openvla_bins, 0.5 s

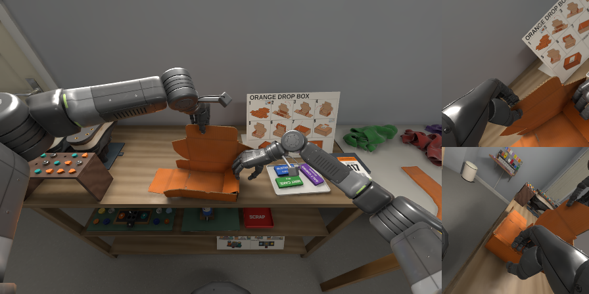R 89 113 645, -21 70 69, -98 -17 -12, 32, tips 15 23 124, 21 70 125, 4 70 125, -13 71 121, -28 72 109. L -58 -66 591, 1 69 72, -17 71 -68, 4, tips 15 -35 125, 21 -55 126, 4 -54 126, -13 -53 122, -28 -59 110. Base. Head 0 42. Camera 1408, 0 -73 -69

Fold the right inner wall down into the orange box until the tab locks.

128 128 128 128 128 128 83 128 128 128 127 129 128 128 128 128 128 128 128 128 128 128 127 126 130 128 128 128 0 130 109 119 127 140 123 128 133 125 128 132 127 128 134 128 128 128 128 128 128
